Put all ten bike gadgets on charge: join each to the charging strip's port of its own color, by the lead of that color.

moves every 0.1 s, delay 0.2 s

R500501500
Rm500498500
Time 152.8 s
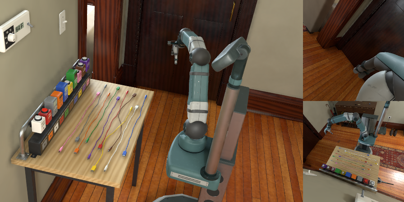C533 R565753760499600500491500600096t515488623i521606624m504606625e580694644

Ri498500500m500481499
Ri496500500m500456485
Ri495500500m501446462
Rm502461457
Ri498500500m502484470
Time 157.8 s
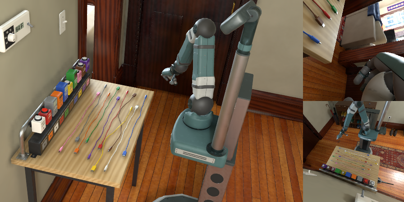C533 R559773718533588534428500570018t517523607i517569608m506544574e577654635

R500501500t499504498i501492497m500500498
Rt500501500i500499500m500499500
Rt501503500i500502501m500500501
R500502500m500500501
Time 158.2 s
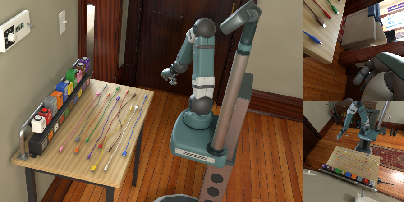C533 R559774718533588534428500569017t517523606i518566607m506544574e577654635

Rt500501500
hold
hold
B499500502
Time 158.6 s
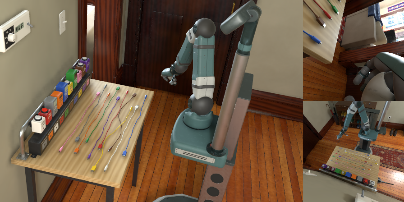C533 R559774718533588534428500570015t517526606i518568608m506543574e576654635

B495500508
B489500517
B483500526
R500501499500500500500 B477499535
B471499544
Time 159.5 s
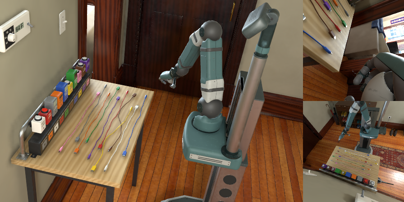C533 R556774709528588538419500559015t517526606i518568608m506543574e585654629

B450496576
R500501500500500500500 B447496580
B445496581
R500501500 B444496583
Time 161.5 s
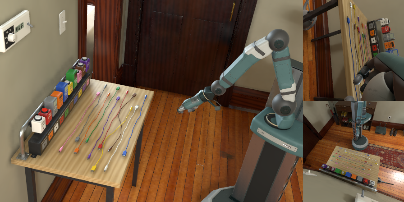C533 R575774644482588543407500462015t517526606i518568608m506543574e656654624

R496502489 B502499504
B508499503
B514499504
B519499504
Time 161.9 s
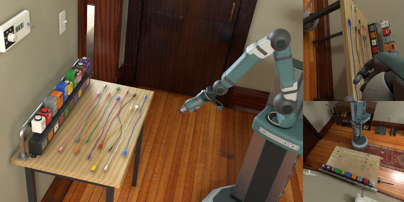C533 R577774644481588543408500461015t517526606i518568608m506543574e658654626

B523499504
B527499504
B532499504
B537500505
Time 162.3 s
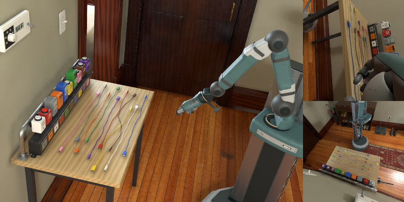C533 R572774640482588543408500461015t517526606i518568608m506543574e653654620

B541500506
B546500505
B550500503
B555501503
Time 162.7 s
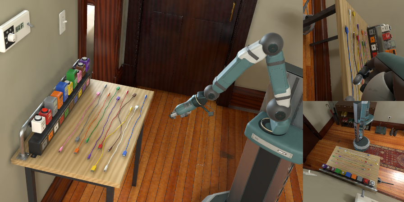C533 R563774630482588543407500462015t517526606i518568608m506543574e644654610

B561501502
B563501500
B564501499
B566501498
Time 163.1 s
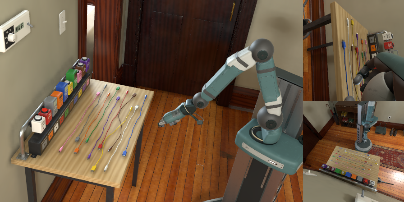C533 R547774610483588544407500463015t517526606i518568608m506543574e630654593

B569501497
B571501496
B574501495
B575501493
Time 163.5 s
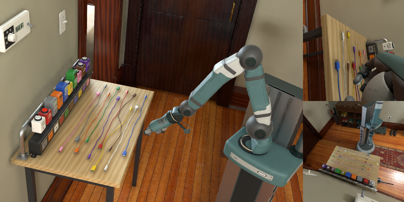C533 R530774591483588544407500464015t517526606i518568608m506543574e613654573

B577500492
B578500492
B579500493
B580500494
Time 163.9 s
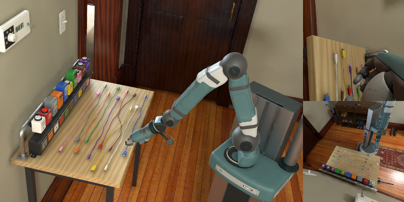C533 R510774570484588544406500465015t517526606i518568608m506543574e592654550

B580500493
B579500493
B578500493
B578500493
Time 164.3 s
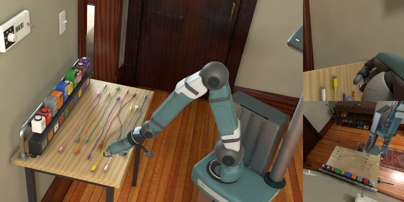C533 R487774548484588544406500467015t517526606i518568608m506543574e570654526

B576500494
B574500494
B572500494
B571500494
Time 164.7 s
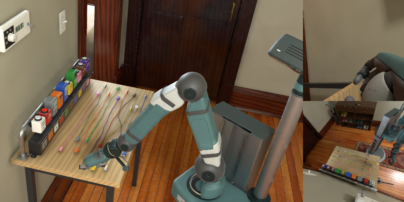C533 R466774526485588545405500468015t517526606i518568608m506543574e548654504

B568500494
B565500494
B561500494
B558500494
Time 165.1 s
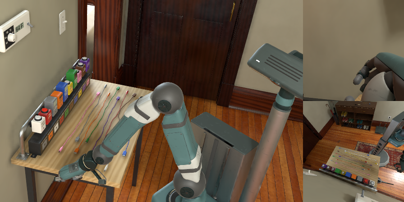C533 R445774507486588545405500470015t517526606i518568608m506543574e527654483

B554500495
R514494497 B551500496
B546500497
B542500498
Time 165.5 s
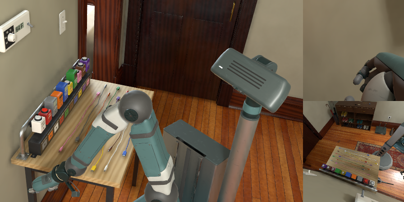C533 R426776493488588545404501471015t517526606i518568608m506543574e514652466

B538500498
B534500498
B529500498
B523500498
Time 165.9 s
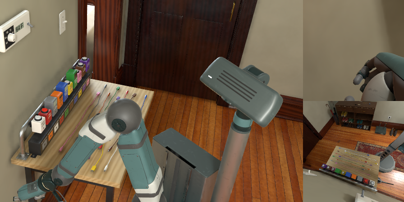C533 R416774480487588545404500472015t517526606i518568608m506543574e501652454

B518500498
B513500499
B508500500
B503500500
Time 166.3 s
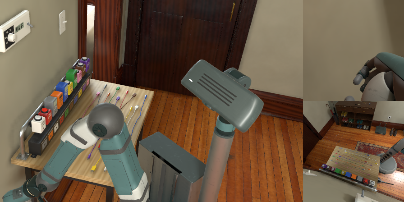C533 R408775475488588545404501473015t517526606i518568608m506543574e495652447

B501500494
B500500484
B500500470
B500500458
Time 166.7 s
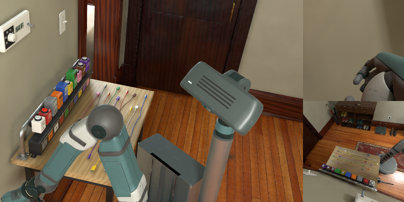C533 R407774474488588545404500473015t517526606i518568608m506543574e493652445

R502500502 B500500448
B500500439
B500500431
B500500425
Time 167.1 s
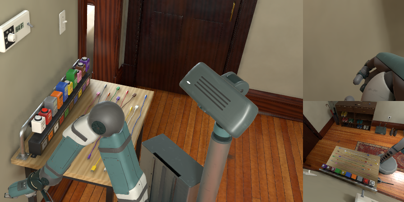C533 R411774487493588547401500484015t517526606i518568608m506543574e493652449

B500500421
B500500419
R500503512 B500500418
R500507521498500500500 B500500418
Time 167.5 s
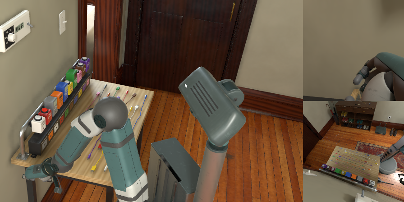C533 R422773508502588548400500505015t517526606i518568608m506543574e494652457

R507503513 B500499421
B500499426
B500499433
B499500438
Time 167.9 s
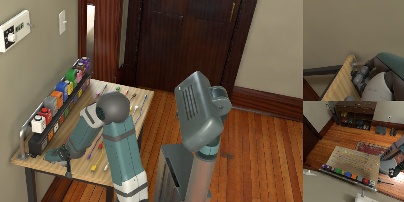C533 R437774533514588545404500529015t517526606i518568608m506543574e495653467

B499500447
R511499503 B499500461
R509500503 B500500474
B501500486
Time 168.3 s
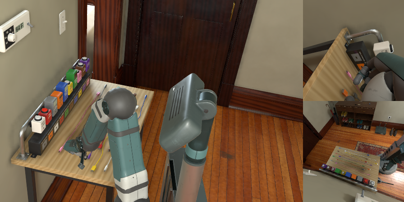C533 R453774547521588542411500545015t517526606i518568608m506543574e498653473

R510501504
hold
hold
hold
